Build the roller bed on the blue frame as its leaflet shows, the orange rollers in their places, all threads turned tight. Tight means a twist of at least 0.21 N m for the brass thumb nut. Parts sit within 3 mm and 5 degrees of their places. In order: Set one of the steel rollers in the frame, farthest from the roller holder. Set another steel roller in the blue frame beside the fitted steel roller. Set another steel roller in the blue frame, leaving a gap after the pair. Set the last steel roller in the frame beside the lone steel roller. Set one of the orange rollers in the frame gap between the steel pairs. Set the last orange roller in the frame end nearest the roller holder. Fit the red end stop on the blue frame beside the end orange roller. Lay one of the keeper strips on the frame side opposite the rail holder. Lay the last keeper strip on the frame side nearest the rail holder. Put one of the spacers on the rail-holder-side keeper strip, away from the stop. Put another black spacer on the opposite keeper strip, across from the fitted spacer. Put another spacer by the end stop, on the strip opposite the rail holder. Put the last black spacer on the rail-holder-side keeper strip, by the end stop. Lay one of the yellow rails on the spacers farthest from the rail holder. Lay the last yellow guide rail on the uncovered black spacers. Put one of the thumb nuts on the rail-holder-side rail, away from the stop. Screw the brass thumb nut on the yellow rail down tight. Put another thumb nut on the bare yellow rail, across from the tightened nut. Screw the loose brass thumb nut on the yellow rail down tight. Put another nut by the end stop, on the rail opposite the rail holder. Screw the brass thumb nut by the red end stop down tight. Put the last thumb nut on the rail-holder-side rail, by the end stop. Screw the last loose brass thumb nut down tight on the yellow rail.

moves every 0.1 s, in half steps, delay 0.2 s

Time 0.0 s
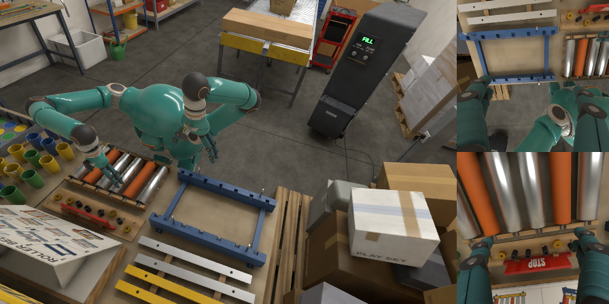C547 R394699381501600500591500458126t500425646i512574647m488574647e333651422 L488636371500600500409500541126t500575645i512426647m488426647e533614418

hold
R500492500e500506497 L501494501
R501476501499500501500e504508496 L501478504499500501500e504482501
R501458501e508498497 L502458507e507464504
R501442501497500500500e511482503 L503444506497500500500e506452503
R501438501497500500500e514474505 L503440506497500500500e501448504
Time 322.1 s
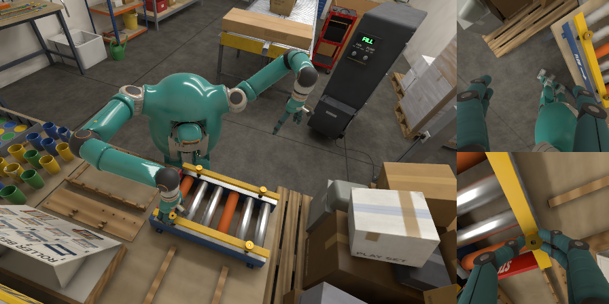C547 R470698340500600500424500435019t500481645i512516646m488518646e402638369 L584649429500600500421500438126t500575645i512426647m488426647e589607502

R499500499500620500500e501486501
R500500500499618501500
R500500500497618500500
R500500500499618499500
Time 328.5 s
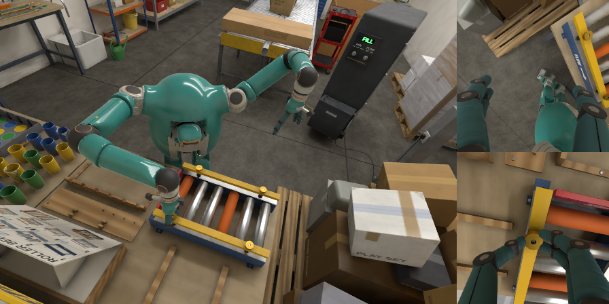C547 R470698340500600500529500596018t500481645i512517646m488517646e403632370 L584649429500600500421500438126t500575645i512426647m488426647e589607502

R501496499500620500500i500486495m500486495
R501496499500622500500
R501496499499614499500t500515494i500489496m500489496
R501496499499574499500t500505498i500496499m500496499
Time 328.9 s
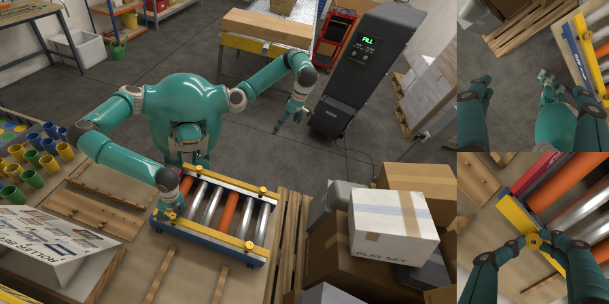C547 R470698340500600500592500538019t500481645i512517646m488517646e404629371 L584649429500600500421500438126t500575645i512426647m488426647e589607502

R501496499500530500500t500499500i500501500m500501500
R501498499500506500500t500498500i500502500m500502500
Rt500498500i500503500m500503500
Rt500497500i500504500m500504500
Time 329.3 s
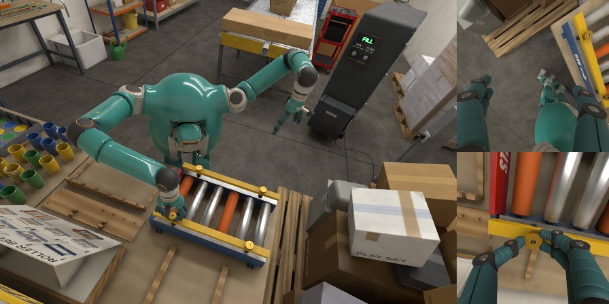C547 R470697340500600500600500494022t500479645i512518646m488518646e404628371 L584649429500600500421500438126t500575645i512426647m488426647e589607502

hold
hold
R500500500500502500500i500503500m500503500
R500500500500494500500t500499500m500503500
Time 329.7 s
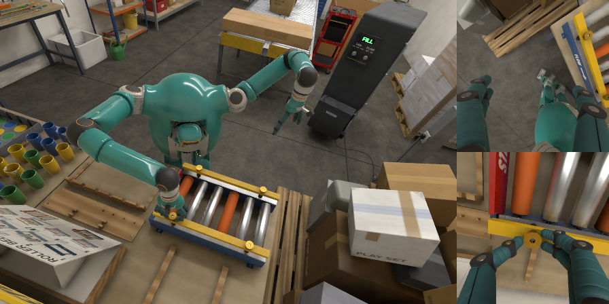C547 R471697340501600500600499494029t500476645i512522646m488521646e404628371 L584649429500600500421500438126t500575645i512426647m488426647e589607502

R500500500500452500500
R500500500501406501500t500499500
R500500500501384501500i500501500
R500500500500380500500
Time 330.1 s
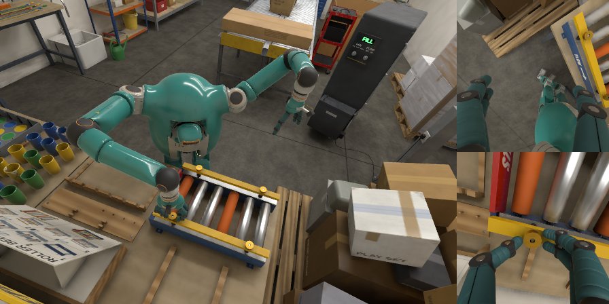C547 R470697340500600500598500517032t500475645i512524646m488524646e403629371 L584649429500600500421500438126t500575645i512426647m488426647e589607502

R500500500500378500500e499504499
R500500500500378500500
R500500500500378500500
R500500500500378500500
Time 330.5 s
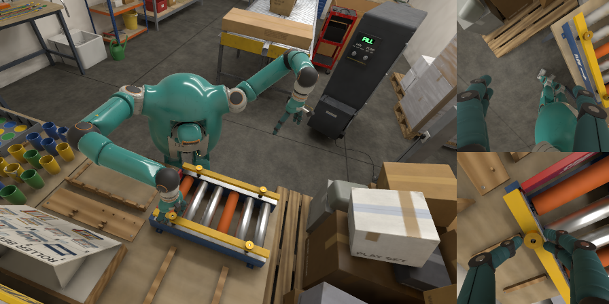C547 R470697340500600500549500587033t500474645i512525646m488524646e403631370 L584649429500600500421500438126t500575645i512426647m488426647e589607502

R500500500500378500500
R501500501501376501500
R500500500500378503500
R500500500500380500500
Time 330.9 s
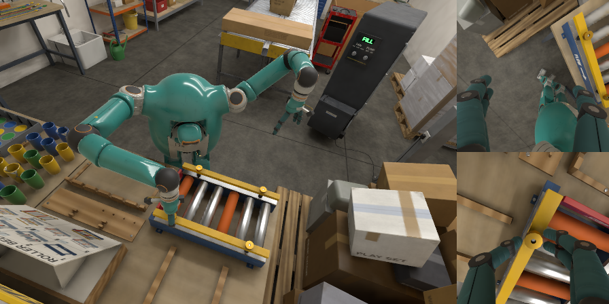C547 R470697340501600500462500592033t500474645i512525646m488524646e403634369 L584649429500600500421500438126t500575645i512426647m488426647e589607502

R500500500500380500500
R500500500500378500500
R500500500501376501500e500502500
R500500500501378501500
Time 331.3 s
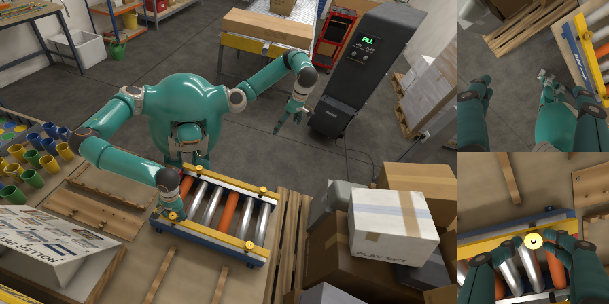C547 R470697340500600500404500529033t500474645i512525646m488524646e402637369 L584649429500600500421500438126t500575645i512426647m488426647e589607502

R500498500500378500500
R500500500500378500500
R500500500500378500500
R500500500501378501500
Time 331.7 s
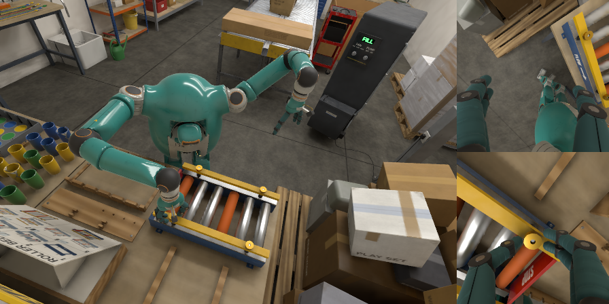C547 R470697340500600500418500443033t500474645i512525646m488524646e402638369 L584649429500600500421500438126t500575645i512426647m488426647e589607502

R500500500501378501500
R500500500501378501500t500504500i500496500m500497500
R500500500500378500500t500505500m500496500
R500500500500378500500i500496500e500500500
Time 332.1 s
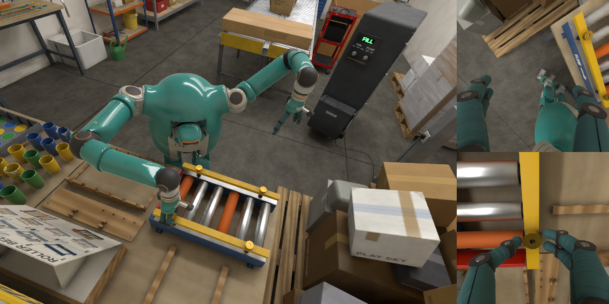C547 R470697340500600500493500400033t500474645i512525646m488524646e402640369 L584649429500600500421500438126t500575645i512426647m488426647e589607502

R500500500501380501500t500502500i500496500m500496500
R499500499501394501500t500500499i500496501m500496501
R500502500500476500500t500499500i500496501
R501500499499568499500t500505499i500498500m500499500
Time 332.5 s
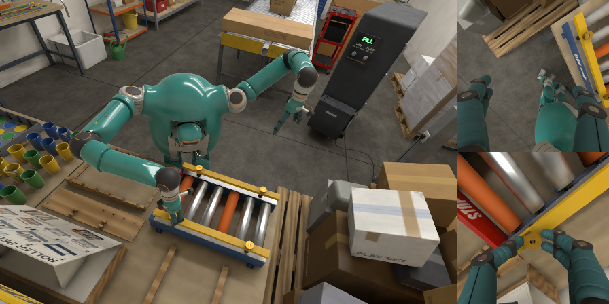C547 R470697340500600500573500431025t500477646i512520646m488520646e402641369 L584649429500600500421500438126t500575645i512426647m488426647e589607502

R500498500500612500500t500517495i500490496m500490496
R500498500500620500500t500527488i500483492m500483492
R501500499499622499500t500526488i500481492m500483493
R501498499499622499500t500524489m500485494e499488501
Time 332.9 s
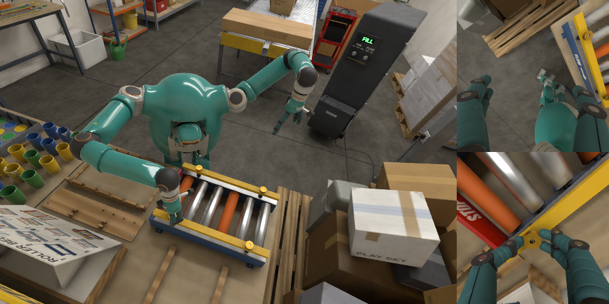C547 R470697340500600500535500406020t500480645i512518647m488517646e402640369 L584649429500600500421500438126t500575645i512426647m488426647e589607502

R501498499499622499500t500522491i500483493m500486495
R501498499499622499500t500521491m500487495
R501498499499622499500t500520492i500484494
R500498497500622500500
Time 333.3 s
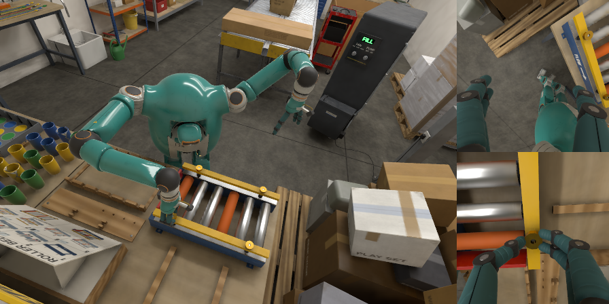C547 R470698340500600500449500414019t500481645i512517646m488516645e402639369 L584649429500600500421500438126t500575645i512426647m488426647e589607502

R500498497500620500500i500485494m500488496
R501498499499622499500t500519492e501484501
R499498499499622499500
R499498499500620500500t500518493
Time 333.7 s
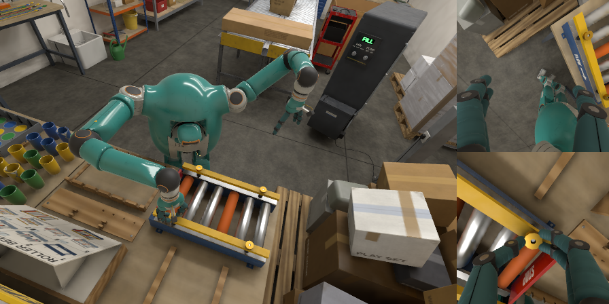C547 R470698340500600500401500486019t500481645i512518646m488516646e402637369 L584649429500600500421500438126t500575645i512426647m488426647e589607502

R499498499500622500500i500485495m500488496
R500498500500622500500i500486495m500489496
R500498500500622500500
R500498500499622501500
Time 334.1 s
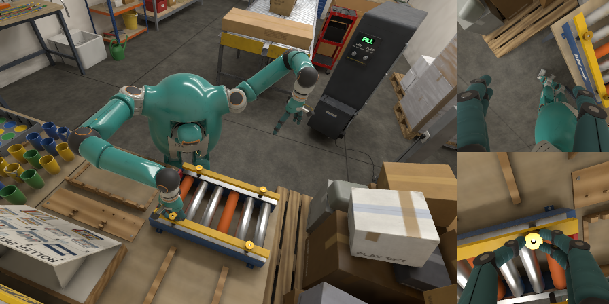C547 R470698340500600500427500568019t500481645i512518647m488516646e402635369 L584649429500600500421500438126t500575645i512426647m488426647e588607502

R500498500499622501500t500516494
R500498500499622499500i500486495m500490497
R500498500499622499500i500487495e500482506
R500498500499622499500
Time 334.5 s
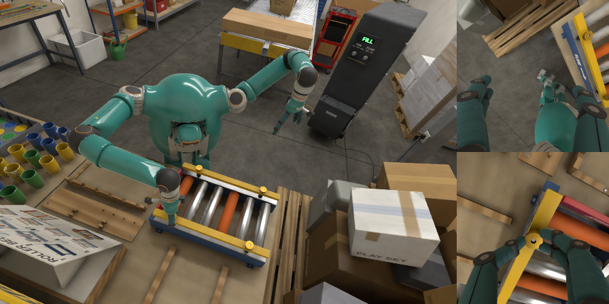C547 R470698340500600500507500600019t500481645i512518647m488516646e403633370 L584649429500600500421500438126t500575645i512426647m488426647e588607502

R500498500500620500500
R500498500500622500500t500512496i500490497m500493498
R500498500500622500500t500504499i500497499m500498499
R500498500499604499500t500499500i500501500m500501500
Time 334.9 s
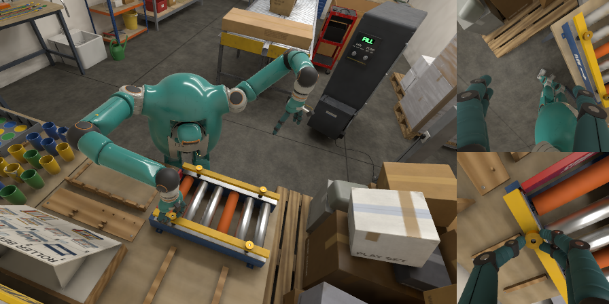C547 R470698340500600500582500557020t500481645i512518647m488517646e403630370 L584649429500600500421500438126t500575645i512426647m488426647e589607502

R501498499500524500500t500498500i500502500m500502500
R501498499500434500500t500497500i500503500m500503500
R501500501500388500500t500496500i500504500m500505500
R499502501501378501500t500495499i500505499m500506500
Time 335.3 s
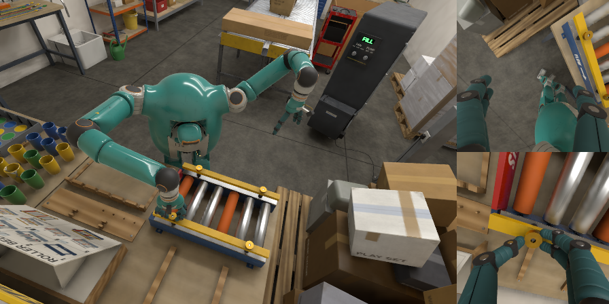C547 R470697340500600500598500519024t500478646i512520647m488518646e403630370 L584649429500600500421500438126t500575645i512426647m488426647e589607502

R499500501501378501500t500497499e500506497
R500500500500378500500t500499500i500502500m500503500
R500500500500378500500
R500500500500378500500
